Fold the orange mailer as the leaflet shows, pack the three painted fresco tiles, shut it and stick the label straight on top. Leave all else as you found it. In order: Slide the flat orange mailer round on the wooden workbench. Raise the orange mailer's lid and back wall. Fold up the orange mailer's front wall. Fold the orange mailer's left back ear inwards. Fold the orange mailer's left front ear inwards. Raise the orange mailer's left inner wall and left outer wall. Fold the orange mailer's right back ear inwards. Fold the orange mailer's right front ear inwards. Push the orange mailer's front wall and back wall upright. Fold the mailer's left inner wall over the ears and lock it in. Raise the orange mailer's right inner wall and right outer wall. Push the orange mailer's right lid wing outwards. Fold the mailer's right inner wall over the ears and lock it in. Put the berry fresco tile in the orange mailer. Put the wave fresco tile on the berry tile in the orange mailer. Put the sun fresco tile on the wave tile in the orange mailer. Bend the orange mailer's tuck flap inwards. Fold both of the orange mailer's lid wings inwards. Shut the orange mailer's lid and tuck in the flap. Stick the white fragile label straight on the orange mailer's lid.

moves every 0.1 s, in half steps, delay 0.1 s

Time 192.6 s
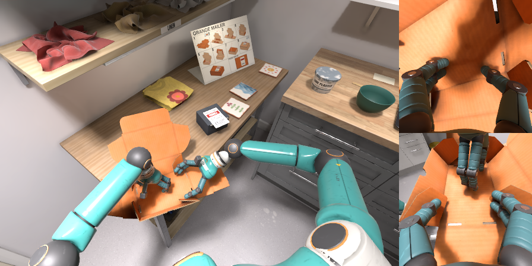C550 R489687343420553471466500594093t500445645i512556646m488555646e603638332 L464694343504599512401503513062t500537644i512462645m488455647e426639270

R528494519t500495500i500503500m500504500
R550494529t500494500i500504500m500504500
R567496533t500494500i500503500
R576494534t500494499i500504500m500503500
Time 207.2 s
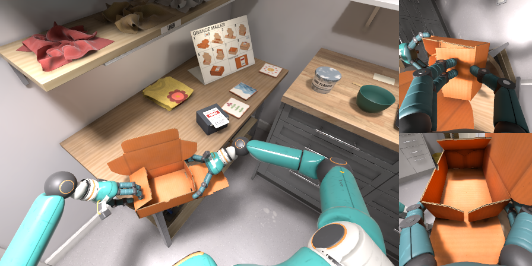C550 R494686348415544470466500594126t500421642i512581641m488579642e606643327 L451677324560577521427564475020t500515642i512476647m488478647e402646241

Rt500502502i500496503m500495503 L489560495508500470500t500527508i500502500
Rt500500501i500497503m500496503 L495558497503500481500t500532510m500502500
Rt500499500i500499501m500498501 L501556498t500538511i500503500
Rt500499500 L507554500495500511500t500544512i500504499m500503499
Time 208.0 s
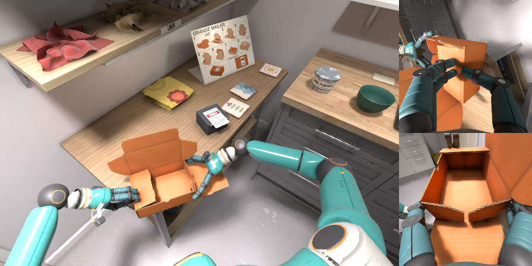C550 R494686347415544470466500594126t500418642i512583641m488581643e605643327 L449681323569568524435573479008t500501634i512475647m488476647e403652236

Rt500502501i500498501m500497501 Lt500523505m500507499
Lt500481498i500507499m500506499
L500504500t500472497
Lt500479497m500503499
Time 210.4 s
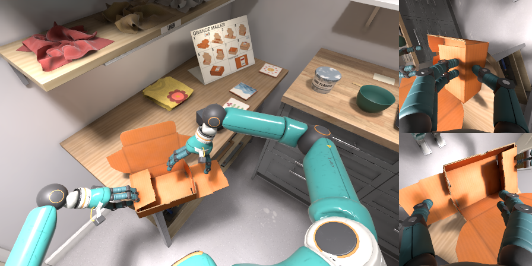C550 R492668347466592481407464492123t500428645i512568647m488568647e588623342 L449681324571566525437575480023t500521646i512480647m488481646e403653236

R422496498525474495500t500504500i500495500m500496500
R419506499525476495500t500503500i500496500m500496500
R418516503523478494500t500503500i500497500m500497500
R437528504517484497500t500503500
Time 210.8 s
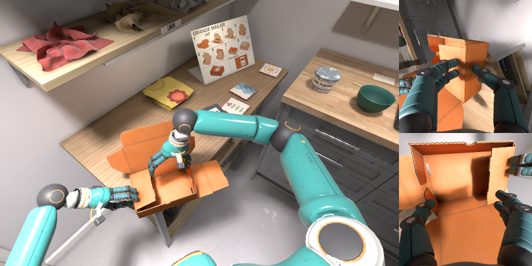C550 R475668346473596494409472468111t500434646i512562647m488563647e568622346 L449681324571566525437575480023t500521646i512480647m488481646e403653236

R467538502508492498500t500504500 Li500505499
R490540501t500504501i500496501m500497501
R500534500502500501500t500500499i500499500m500499500e501508498 Li500505498
R503530502t500503500i500497500m500497500
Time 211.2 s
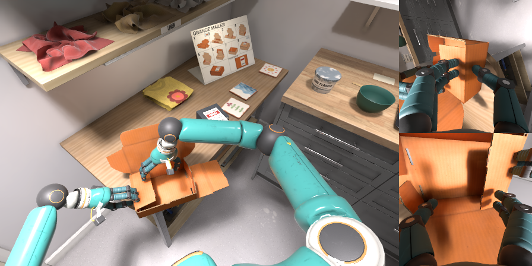C550 R468675347475597498411476461106t500438646i512561647m488561647e558625345 L449681324571566525437575480023t500521646i512480647m488481646e403653236

R503526502500500500500t500500499i500501499m500501499
R503530499
R500530500t500499500i500502500
R498522499
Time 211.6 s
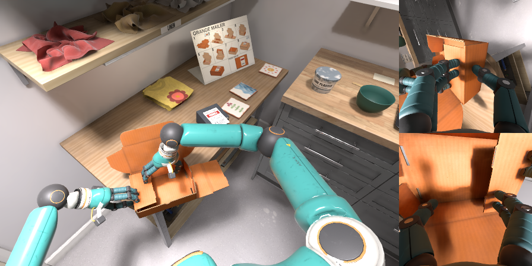C550 R469681347474597498411476461105t500439645i512561646m488560647e559627344 L449681324571566524437575480022t500521646i512482646m488481646e404653236

Li500502500
R500504500 Li500501500
hold
Li500500501
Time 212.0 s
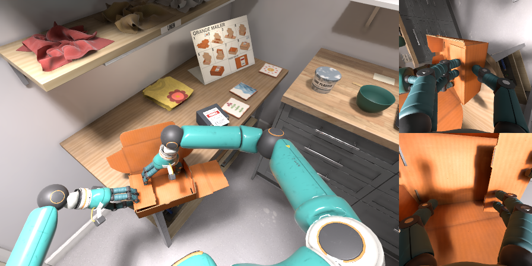C550 R469683347474597498411475461106t500438646i512562646m488561646e559628344 L449681324571566525437575480022t500521646i512483646m488481646e404653235

Ri500499500 Lt500502499i500497500m500498500
L503498499495498511500t500503499i500495500m500497500
L506496499489496524500t500502500m500498500
Ri500498501 L509494501487498530500t500502500i500495500m500498500
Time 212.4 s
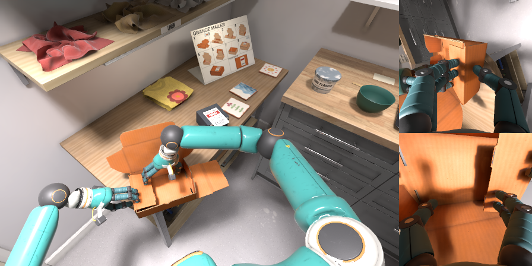C550 R469683347474597498411475461106t500438646i512562646m488561646e559628344 L449682324568569524435572478025t500522645i512481646m488479646e403652236

L511494502489500531500t500502500m500498500
L511494502489500531500
L508496503489500531500
Ri500497501 L505504503492500523500
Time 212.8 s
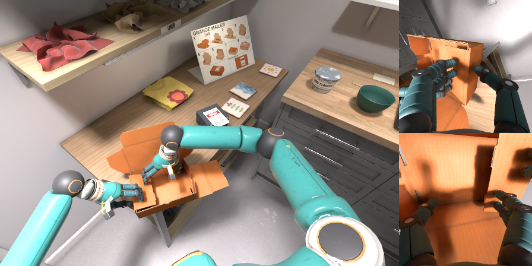C550 R469683347474597498411476461106t500438646i512562647m488561646e559628344 L451681324547586517419550471031t500525645i512476646m488477646e402645242

L506516502497500512500
L504522501
Ri500499500 L501524498
L500528500498500499500
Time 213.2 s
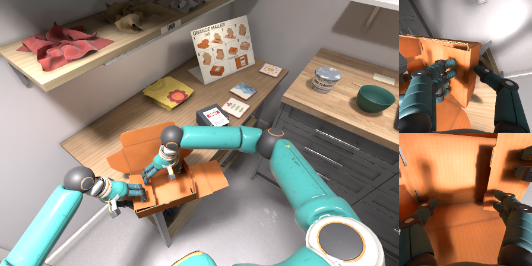C550 R469684347475597498411476461105t500438646i512560647m488561646e559628344 L451683324540590515415543470032t500525645i512476646m488476646e403643246

Ri500501499 L500530500i500501501
R497484498 L503526499496500509500
R493464493 L504522501494498523500
R481462489 L506516502494498530500i500503500m500502500
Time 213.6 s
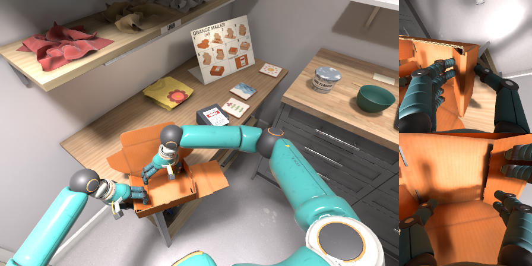C550 R468681347475597498411476461105t500438646i512560647m488561646e559628344 L452688324536592513413538469033t500525645i512474647m488475647e404645246

R466474487 L507516500493498532500i500503500
R456484483 L506518502495498533500m500503500
R455490484 L504522501495500533500t500496499i500506498m500504499
R469494489 L500516500496500524500t500477491i500519493m500517494
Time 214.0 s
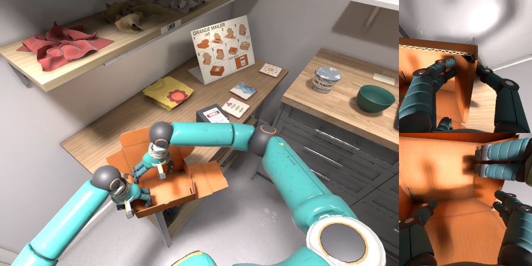C550 R461676343475597498411476461106t500438646i512561646m488561646e553625344 L453692325513599510407515467033t500525645i512476647m488476647e408642253

L498504499499500512500t500462479i500531486m500529487
L498498499499500504500t500460474i500533483m500532484
L498496499t500466477i500530485m500528486
L496498499t500471481i500527487m500526488
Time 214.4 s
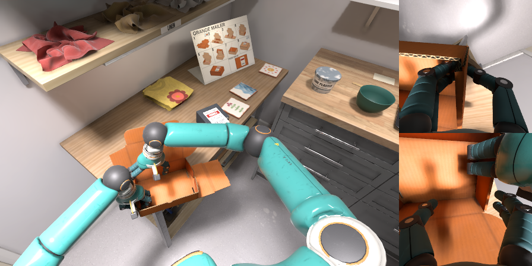C550 R458675342475597498411476461106t500438646i512561646m488561646e549625343 L452693324504600509406507467002t500509639i512489642m488489642e410641256

L494498498501500498500
L494498498502500494500m500526487
L494500498503500492500t500469479i500528485m500527486
hold
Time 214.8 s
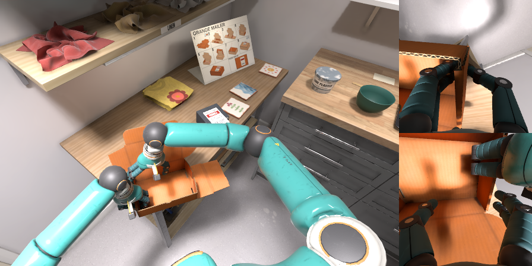C550 R459675343475597498411476461106t500438646i512561646m488561646e549625343 L451692324507599510406510467002t500509640i512490643m488489643e409641255

L498502499
L500502500m500528484
hold
L500502500
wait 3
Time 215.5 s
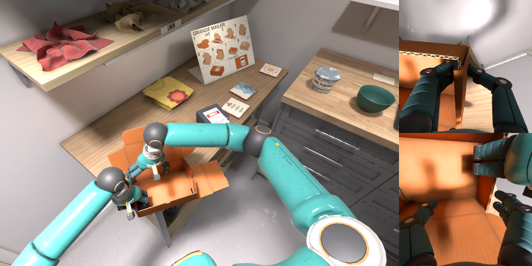C550 R459675343475597498411476461106t500438646i512561646m488561646e549625343 L451693324508599510406511467002t500509641i512490644m488490644e408641254

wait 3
R498500499
L501498498
R498498499
hold
hold
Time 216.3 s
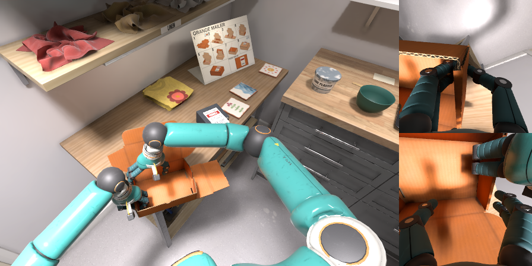C550 R458675342475597498411476461106t500438646i512561646m488561646e548625343 L451692324508599510406511467002t500509641i512490644m488490644e408641254

R502514501500502500500
R505524503 Lt500473483i500525487m500524487
R503520502 Lt500478488i500521490m500520490
Lt500483491i500517492m500516492
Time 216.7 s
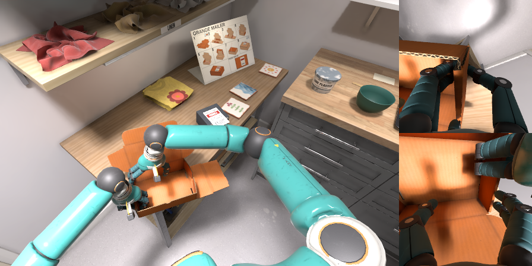C550 R459678343475597498411476462106t500438646i512561646m488561646e549626343 L451692324508599510406511467002t500509641i512490644m488490644e408641254

Lt500488495i500512495m500512495
Lt500493498i500508497m500508497
Lt500497500i500504499m500504499
Lt500498500i500503499m500503499
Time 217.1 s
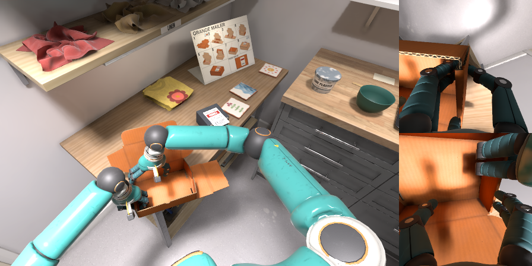C550 R459678343475597498411476462106t500438646i512561646m488561646e549626343 L451692324508599510406511467004t500511642i512489645m488489644e408641254

R502502501 Lt500496500i500505499m500505499
R504508501 Lt500496500i500505499
R506516502 Lt500496499
R506520502 Lt500495498
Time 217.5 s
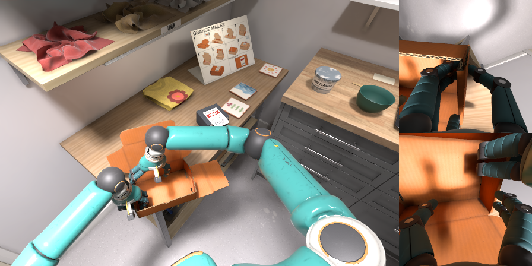C550 R459679343475597498411476462106t500438646i512561646m488561646e549627343 L451692324508599510406511467006t500512644i512489645m488489645e408641254

R509522504 Li500506498m500506498
R512526503
R511530505i500495502 L499498502501500498500t500495498i500505498m500505498
R511534505i500492503
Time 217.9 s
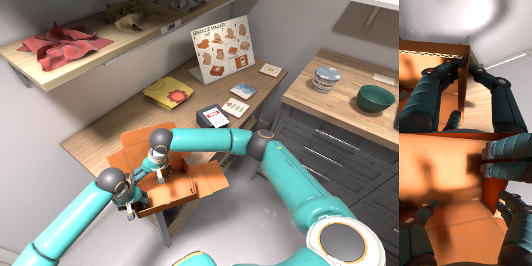C550 R461682343472596498412474462111t500438646i512568644m488565645e552629343 L451693324508599510406511467006t500512644i512490646m488490645e408642254

R512536503i500489503m500494502
R512534503i500485504m500491503 Lt500494498
R506528502i500482505m500487504
R498514499i500479505m500485504
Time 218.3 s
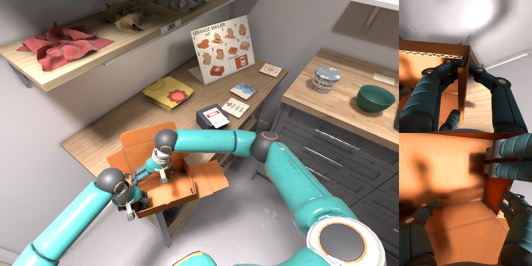C550 R462684344469595496412470462116t500438646i512573643m488570644e555630343 L451693324508599511406511467006t500512645i512490646m488490645e408642253

R492498497i500476506m500483504
R488484497i500476505m500484504
R489476498i500479504m500487503
R491466499i500483502m500499500
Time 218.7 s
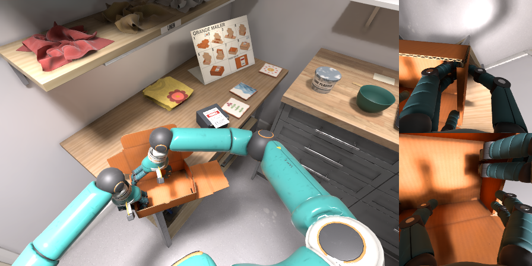C550 R459681343472596497411473462101t500438646i512558648m488555648e552629343 L451693324508599510406511467005t500512645i512490646m488489645e408642253

R494462498i500502500m500506499
R497476498i500511498m500508498
Ri500513498
R500500500
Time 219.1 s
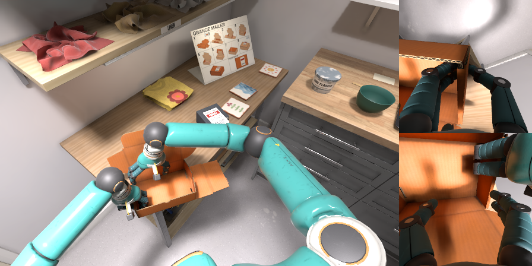C550 R459675343474597498411476462102t500438646i512555648m488559647e549625343 L451692324508599511406511467005t500512645i512490646m488489645e408641253

hold
R504498501t500502500i500499500m500498500 L501500498500498500500t500490496i500508497m500508497
R523492508i500498500 L508500498500492500500t500476487i500519491m500519491
R543484515t500505500i500497500m500496500 L517502499500484500500t500464474i500530483m500530482
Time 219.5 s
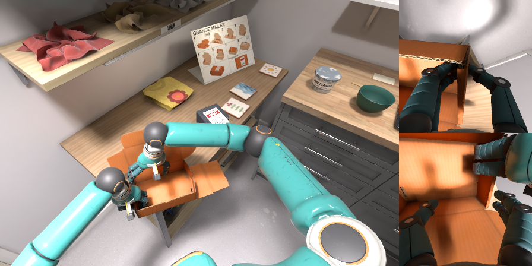C550 R459675343475597498411476462104t500439646i512560647m488560647e549625343 L451692324508599511406511466005t500512644i512490646m488489645e408642253

R552482516499502502500t500504500i500496500m500496500e553486511 L522502500500480500500t500461470i500532480m500533479
R553484514496506502500t500509501i500493501m500493501 L522500500500480500500i500533480m500533479
R554490512492510504500t500501500i500498500m500497500 L520500499500480500500
R554496510488514507500t500501500i500497500m500496500 L517502499498482499500t500470480i500526486m500526486
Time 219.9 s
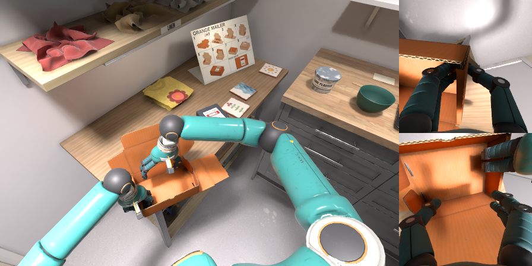C550 R471671346473596498410474465091t500446646i512554647m488554647e560623345 L455692324506599512413511453002t500510643i512491645m488490645e410643255

R555500508487518508500t500500499i500498499m500497499 L512502501500488500500t500489495i500509496m500510496
R556502506485522512500t500502499i500497499m500496499 Lt500501500i500499500m500499500
R556504506482524512500t500503500i500497500m500495500 Lt500502500i500498500m500498500
R555504508483524511500t500504500i500495500m500494500 L499494497500502500500t500499500i500500499m500500499
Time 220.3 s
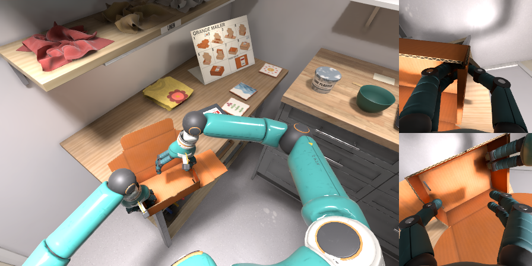C550 R483670348465593492408464482086t500447645i512551647m488550646e575624345 L457692324505599512416511446006t500512644i512489646m488488646e411644255

R554502510483522511500i500495500 L501468498499510502500t500500499i500499500m500500499
R552500508482522512500t500507500i500495500m500495500 L500440500501520503500t500503500i500497500m500497500
R552500508482524512500t500503500i500495500m500496500 L501426503501524503500t500515500i500485500m500485501
R552502508483524511500t500506500i500495500m500495500 L503430507499526504500t500508501i500491500m500494501
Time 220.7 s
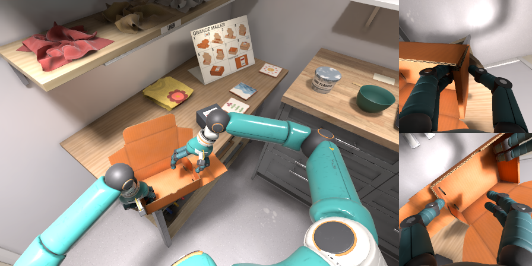C550 R494670350455589487411455503075t500452645i512546647m488544646e591625341 L457684324505599512411510455012t500515644i512486646m488486645e410641257

R552500508483522511500t500507500i500495500m500495500 L517454536500536507500t500511501i500488501m500489501
R553500511482522512500t500506500i500495500m500495500 L531480569502546508500t500505501i500495501m500495501
R553502511482524512500t500504500i500495500m500495500 L537496585502550508500t500513500i500489500m500487500
R551502510482526512500t500505500i500495500m500495500e558480467 L535508581502548508500t500504500i500497500m500496500
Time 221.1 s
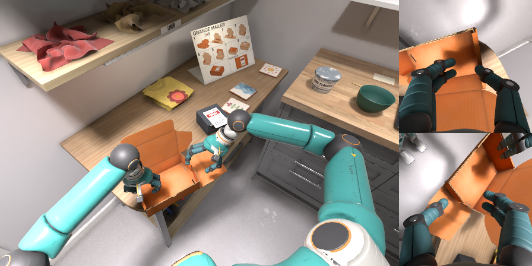C550 R505670352445582484417450525063t500459645i512540647m488539646e606624335 L462675334504599511402506483036t500527645i512474647m488474647e414632265

R551506510481526514500t500505500i500495500m500495500 L522538553503532507500t500510500i500490500m500490500
R549510509480526515500t500505500i500495500m500495500 L509568523502516504500t500507500i500492500m500492500
R549512509478528514500t500505500i500495500m500495500 L501584506
R548510511479528513500t500505500i500495500m500495500 L499580502i500497500m500497500
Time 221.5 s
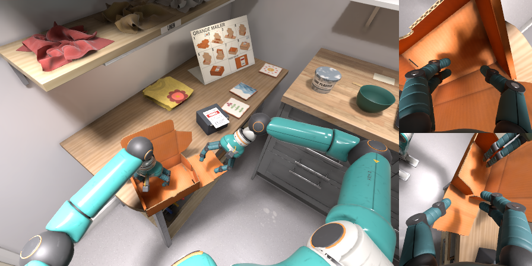C550 R516672354434574485430448549052t500465645i512535647m488533646e618621327 L466686343502599511400502504057t500538645i512464647m488464647e425631273

R550512512478528514500t500505500i500495500m500495500 L499562502t500504500i500496500m500496500
R550514512478530514500t500505500i500495500m500495500 L500540500
R547516512478530514500t500505500i500495500m500495500 L498524499
R543522515480528515500t500505500i500495500m500495500 Lt500503501i500495502
